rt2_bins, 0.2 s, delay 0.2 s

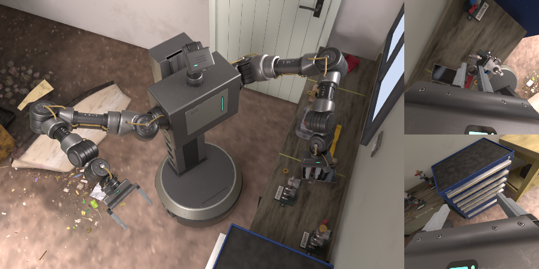R 353 -467 334, 83 20 -53, 20 -98 -6, 110. L 578 206 212, 19 -14 -97, -61 -79 -1, 25. Base. Camera 891 -504 1560, -46 29 -84, 57 82 -4

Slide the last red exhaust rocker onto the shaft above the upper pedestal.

0 128 128 128 128 128 128 0 124 124 137 128 128 104 212 128 128 128
